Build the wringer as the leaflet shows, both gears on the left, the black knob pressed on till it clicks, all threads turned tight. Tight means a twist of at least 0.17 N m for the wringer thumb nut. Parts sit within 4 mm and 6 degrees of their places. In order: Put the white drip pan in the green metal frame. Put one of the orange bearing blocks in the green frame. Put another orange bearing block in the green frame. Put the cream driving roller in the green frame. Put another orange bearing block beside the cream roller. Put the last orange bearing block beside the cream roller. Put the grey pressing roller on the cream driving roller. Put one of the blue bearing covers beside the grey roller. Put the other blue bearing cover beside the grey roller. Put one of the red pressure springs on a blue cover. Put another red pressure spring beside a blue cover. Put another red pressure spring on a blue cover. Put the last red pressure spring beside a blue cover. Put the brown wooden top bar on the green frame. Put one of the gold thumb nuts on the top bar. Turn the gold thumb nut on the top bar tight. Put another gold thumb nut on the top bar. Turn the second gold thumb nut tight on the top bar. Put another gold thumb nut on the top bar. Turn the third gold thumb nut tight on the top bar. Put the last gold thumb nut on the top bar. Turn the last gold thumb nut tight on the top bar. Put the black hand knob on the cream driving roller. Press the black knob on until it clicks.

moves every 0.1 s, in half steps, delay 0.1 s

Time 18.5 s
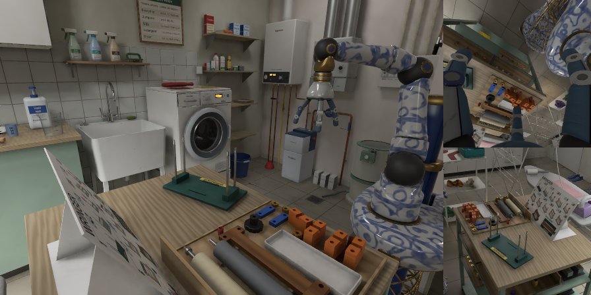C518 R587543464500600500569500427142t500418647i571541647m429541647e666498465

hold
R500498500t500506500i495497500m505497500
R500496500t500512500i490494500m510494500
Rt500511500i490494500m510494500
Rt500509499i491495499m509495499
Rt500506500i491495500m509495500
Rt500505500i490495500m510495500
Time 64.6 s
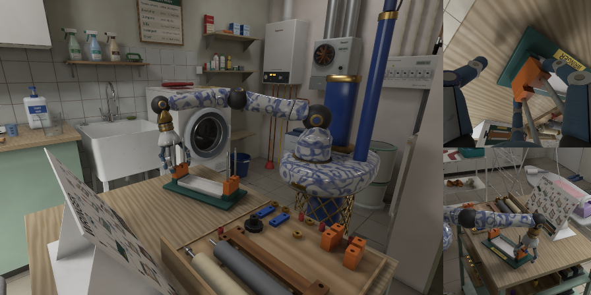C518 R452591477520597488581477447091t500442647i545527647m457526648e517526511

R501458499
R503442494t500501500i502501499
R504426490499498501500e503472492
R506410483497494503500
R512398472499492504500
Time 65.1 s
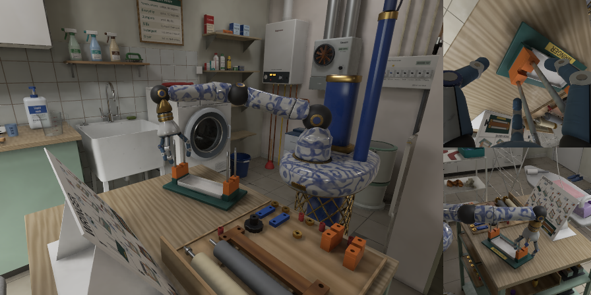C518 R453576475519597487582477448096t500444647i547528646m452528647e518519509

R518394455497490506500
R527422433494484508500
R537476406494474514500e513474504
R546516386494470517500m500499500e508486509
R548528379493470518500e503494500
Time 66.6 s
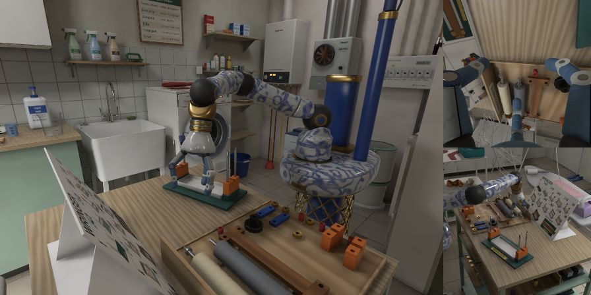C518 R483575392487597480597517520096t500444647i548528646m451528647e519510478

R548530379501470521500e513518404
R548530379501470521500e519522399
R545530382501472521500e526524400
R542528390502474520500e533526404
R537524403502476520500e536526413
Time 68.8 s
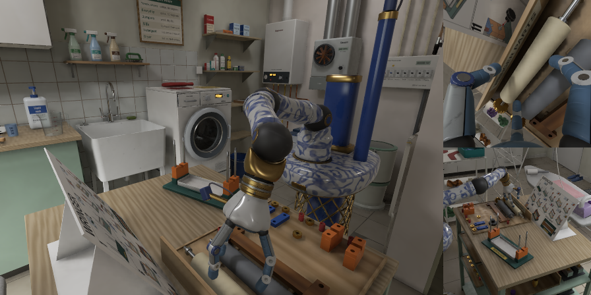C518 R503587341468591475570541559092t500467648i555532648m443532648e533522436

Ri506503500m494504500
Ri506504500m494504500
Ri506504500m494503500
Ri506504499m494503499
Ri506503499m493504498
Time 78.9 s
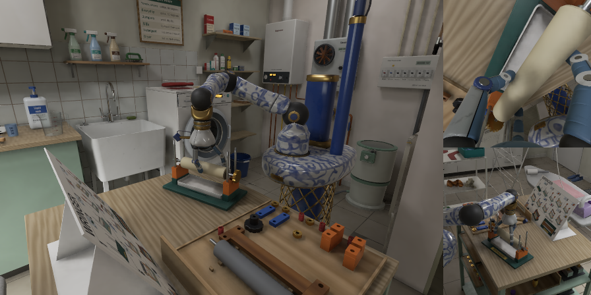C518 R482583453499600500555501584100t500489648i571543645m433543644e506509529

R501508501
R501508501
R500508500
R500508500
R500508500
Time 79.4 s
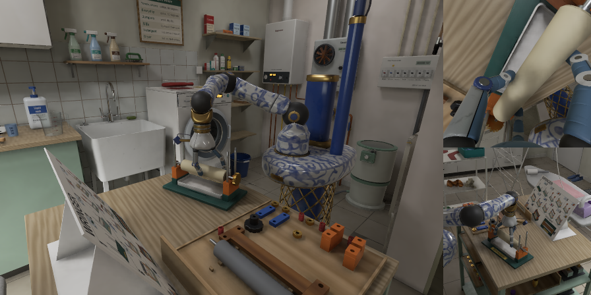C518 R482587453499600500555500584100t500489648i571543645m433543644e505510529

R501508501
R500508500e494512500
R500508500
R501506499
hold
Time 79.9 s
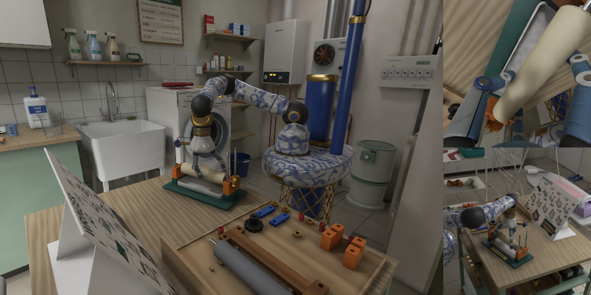C518 R482589453499600500555500584100t500489648i571543644m433543644e504512529

hold
R500498500
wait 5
Rt500488500i511506494m488507495
Rt500486497i519510488m480511489
Rt500486496i519511487m480511488
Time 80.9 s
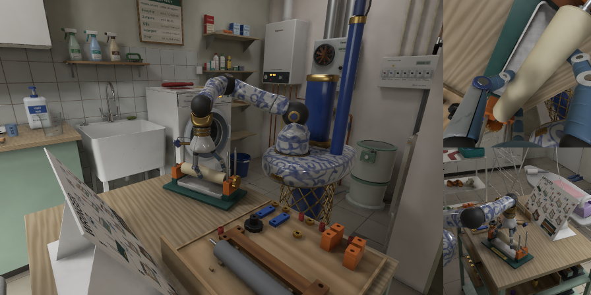C518 R482589453499600500555500584118t500482647i580547640m424548641e504512529

R501500501t500483497i510506493m485507491
Rt500488500i498498502m498499500
R500500500t500493502i494495506m504495505
Rt500500502i493495506m507494506
Ri496497504m504496505
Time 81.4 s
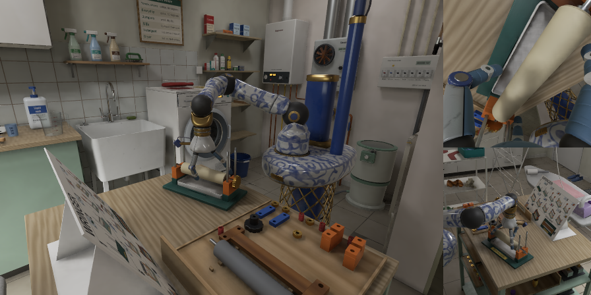C518 R482589453499600500555500584136t500467647i584549638m417549638e504512529

Rt500504499
hold
Rt500503499m501499501
hold
R500496500t500476502i486492506m514491506
R501480501t500470501i481489507m519489506
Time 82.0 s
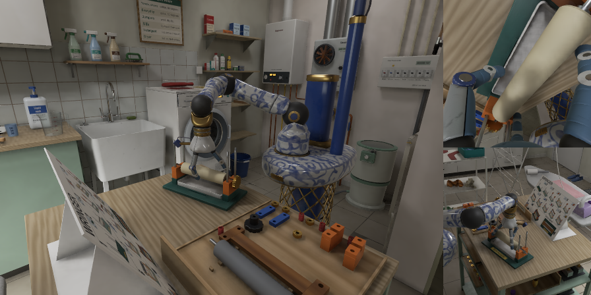C518 R482589453499600500555500584131t500470646i582548640m418548641e505512529

R503458503t500478501i480488506m519489505
R504438504t500491499i486491502m514492502
R506422506i489493500m511493500
R507404504500502500500t500498500i490494500m510494500e521460505
R513392499t500499500i490494500m510494500e523458498
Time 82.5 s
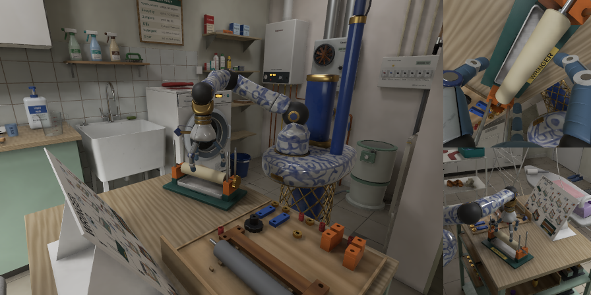C518 R483574454499600500555501584110t500443647i557533647m443533647e509503531

R533394479501506499500t500501500i495497500m505497500e523452481
R553408457501512499500t500502500i495498500m505497500e522450462
R573444432501516499500t500499500i497499500e515458447
R586478420500518500500t500500499m503498500e510466435
R594496413500520500500t500497500i499499500m501499500e508472428
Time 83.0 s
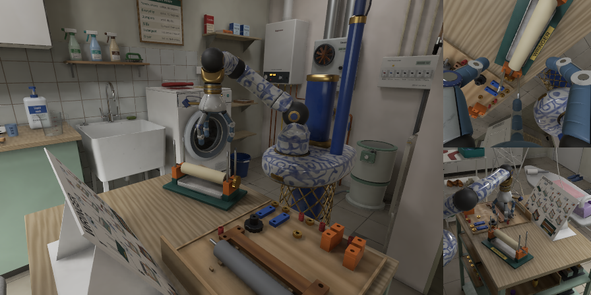C518 R496552443498600500563501578097t500443647i549528647m451528646e514491520

R595500414500520500500t500509499i486492499m514492499
R595504414499520499500t500501500i500499500m501500500
R594510416499520499500t500501500
R592526417499520499500
R589542420499518499500t500499500i503502500e510506410
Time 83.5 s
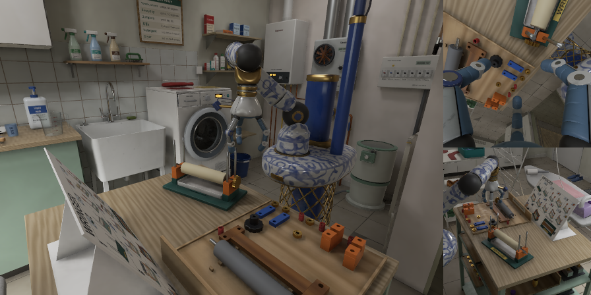C518 R521553420498600501576501565091t500445647i546526647m455527647e519486498

R588550421499518499500e510514407
R586552420499518499500m499500500e517516406
R586552420499518501500e525520404
R585552421499518501500e530526404
R585552421499518499500e534532406
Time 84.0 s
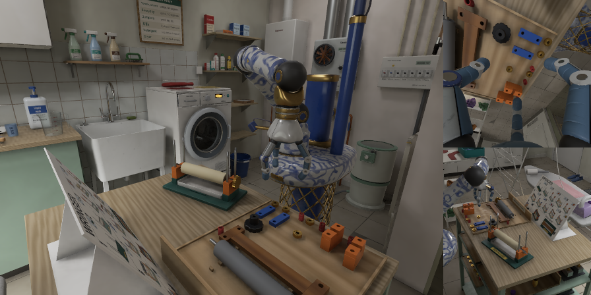C518 R545567398498600501586501551094t500445646i548527647m453527646e524491471

R585552421497518500500e540536406
R585552421497518500500e547542408
R585552421497518500500e556546411
R581550425497516500500e558548419
R573546432497516500500
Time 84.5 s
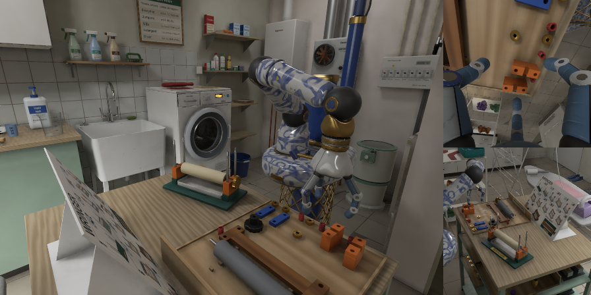C518 R568580377498600501593502536094t500445646i548527647m453527646e538502446

R562540443497514500500
R550534451500510500500
R539526463500508500500
R529518472497506500500
R514510486497504500500
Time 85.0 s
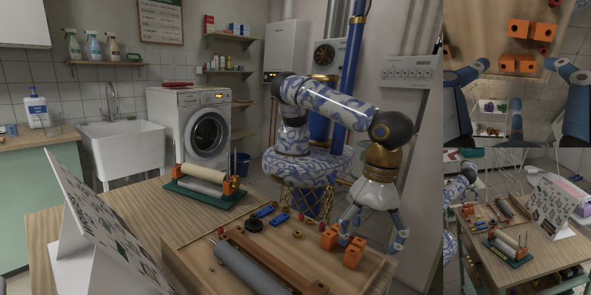C518 R582589363498600501597502526094t500445646i548527647m453527646e551511435

R504502496
hold
hold
hold
R500512500
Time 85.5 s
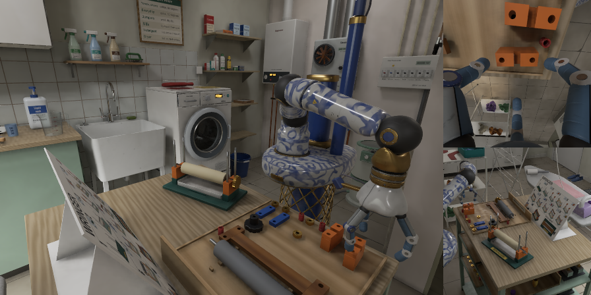C518 R583590362498600500597502524094t500445646i548527647m453527646e552512434

R500522500
R500526500
R499524501
R499520501
R500514500
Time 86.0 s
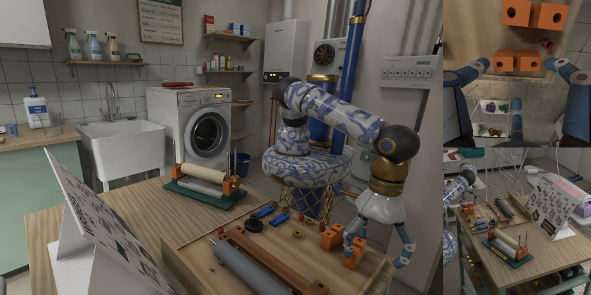C518 R583595362498600500597502524094t500445646i548527647m453527646e551514433

R500508500
hold
hold
hold
Rt500512500i490494500
hold
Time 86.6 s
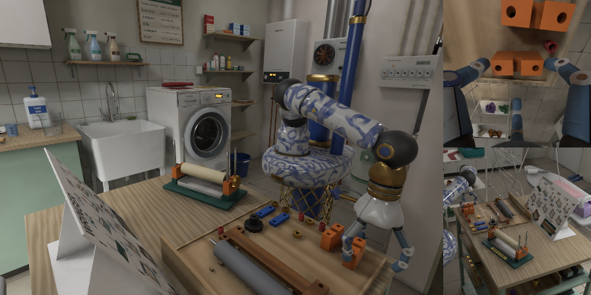C518 R583597362498600500597502524094t500445646i547527647m453527646e551515433

hold
Rt500509500i492495500
Rt500513499i488491499
Rt500516498i485487498
Rt500518497i486484497
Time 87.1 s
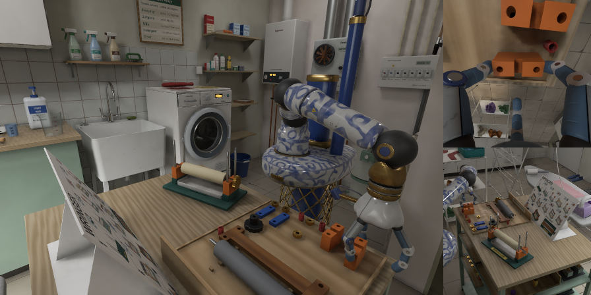C518 R583597362498600500597502524083t500455647i540527647m453527646e551515433

Rt500518496i488480497
Rt500519495i489477496
R500500500
hold
hold
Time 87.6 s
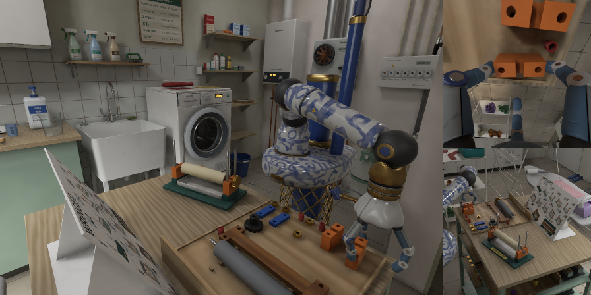C518 R583597362498600500597502524083t500457647i543527647m453527646e551515433

R497480503500502500500
R494460506500506500500e490484510
R486442514500514500500
R475434524500526500500
R461432540500540500500
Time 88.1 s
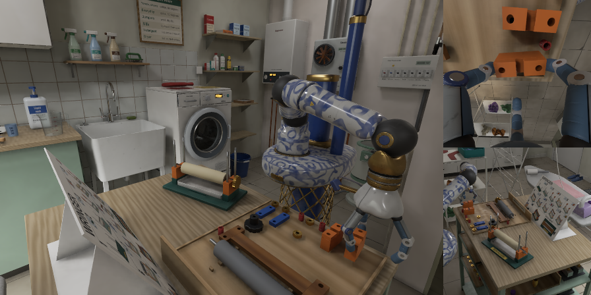C518 R581588364498600500599502517083t500458647i545526647m453527646e548508437

R448438553500552500500
R439450561500562500500
R436460564501566499500
R435464565501566499500e469446569
R435466565501566499500e476450570
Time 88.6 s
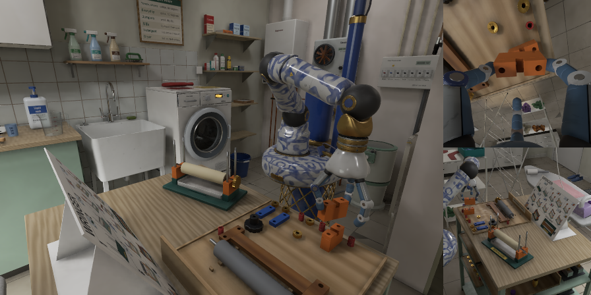C518 R567574379499600499594501465083t500458646i545526647m453527646e539491455

R435466565501568499500e486448572
R435466565503568500500e494450572
R434466564503568500500e501452571
R434466564501566499500e507454571
R436466564500566500500e514456570
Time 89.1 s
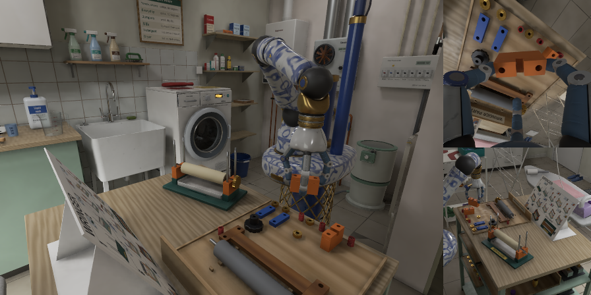C518 R549565397499600500555500417083t500458646i545526647m453527646e538477475

R436466564500566500500
R436466564503566500500
R434466564501566499500
R434466564501566499500
R435466565501566499500
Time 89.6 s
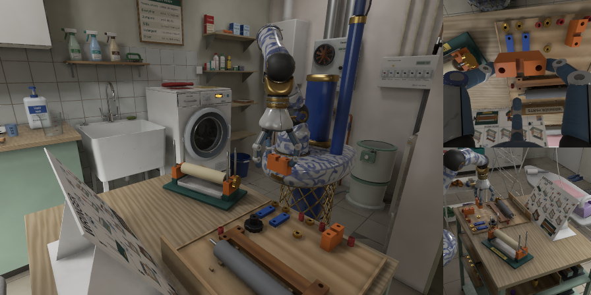C518 R532556414500600499496499400084t500458646i545526647m453527646e546467491

R436466564503566500500
R436466564501566501500
R436466564500564500500
R436468564501564499500
R439478561501562499500
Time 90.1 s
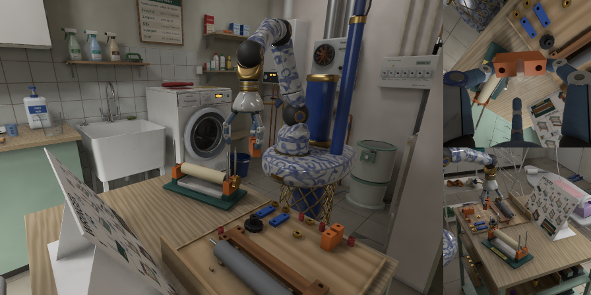C518 R515547432500600499439499421084t500458646i545526647m453527646e556462499

R445492555501558501500
R455504546501546501500
R467512535500534500500
R481510518500518500500
hold
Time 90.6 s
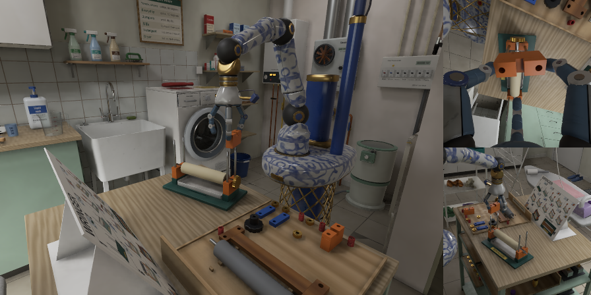C518 R503547444500600499411500454084t500458646i545526647m453527646e556462502

hold
hold
R500500500
R503502503501506501500
R506506503501510501500
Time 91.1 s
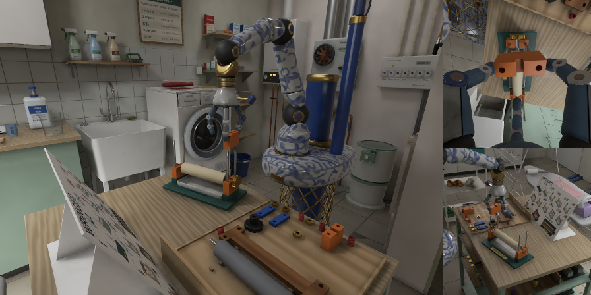C518 R503547444500600500411500455084t500458646i545526647m453527646e557462501

R506508503500508503500
R503510503499506501500
R501510501
R500510500e490502504
R500510500
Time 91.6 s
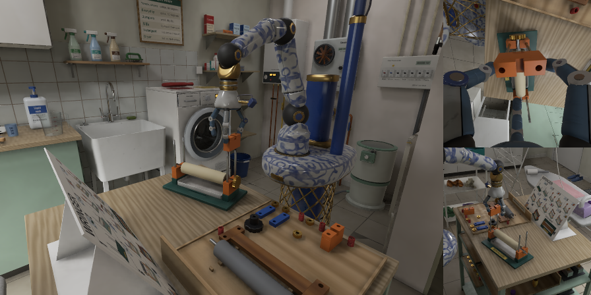C518 R504550445498600500408498461084t500458646i545526647m453527646e557461502

R501510501
R500506500
R500502500
hold
hold
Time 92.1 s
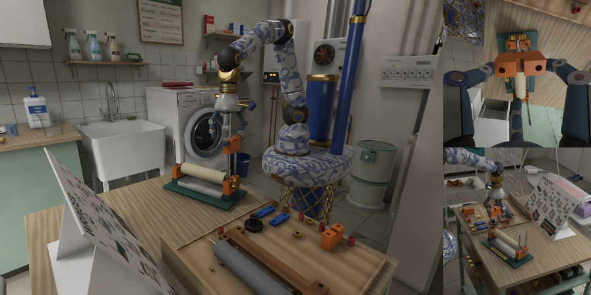C518 R504552445498600500408498461084t500458646i545526647m453527646e556462502

R500516500
R500536500
R500552500
R500560500
R501566499
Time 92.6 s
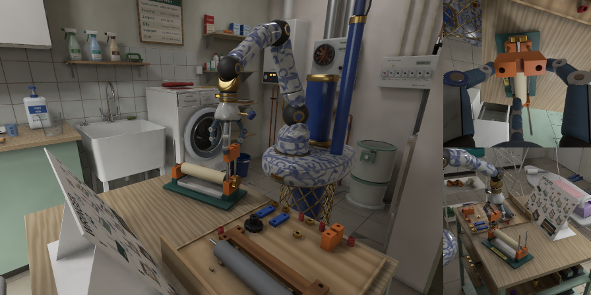C518 R504562445498600500408498461083t500458646i545526647m453527646e551463501

R503566500
R503556500
R501546499
R501534499
R501522499e483508500
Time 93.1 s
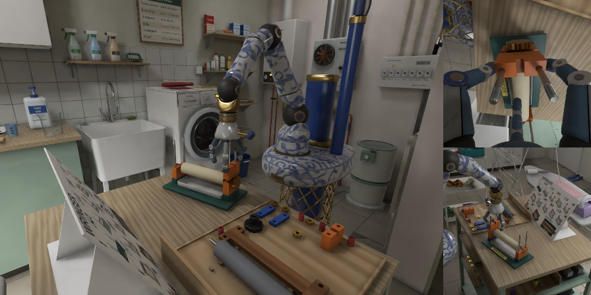C518 R504576445499600500408499460083t500458646i545526647m453527646e543467499

Re489506503
R500502500
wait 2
Rt500499500i491491499
Rt500501500i500500501
Rt500499500i501500500m499501500
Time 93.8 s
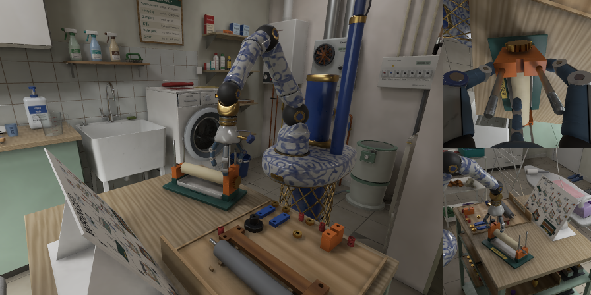C518 R504578445498600500408498460084t500456647i545526647m453527646e542468499

Ri502501500m498501500
Rt500499500i502500500m497502500
Rt500498500i503500500m497502500
Rt500489500i506502500m495503500
Rt500487500i507503499m498501500
Rt500491500i504502499m500499500
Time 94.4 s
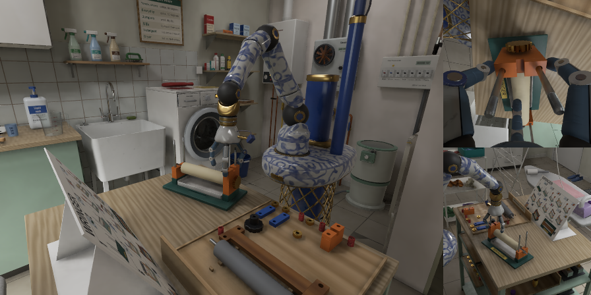C518 R504578445498600500408498460096t500450647i550529647m448530647e542468499

Rt500497500i501500499m503498500
Ri498499500m504498500
R500498500i497498500
R501490499i496498500
R504478499
R511466492
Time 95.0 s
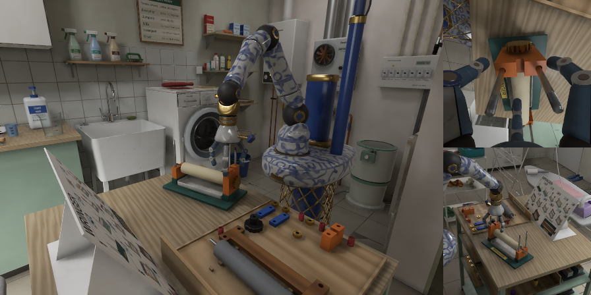C518 R504576445498600499408498460097t500444647i550529647m451528647e544467500

R523456481500502500500
R535446467500504500500
R546434458501506499500
R558436447501508499500
R571446435500508500500
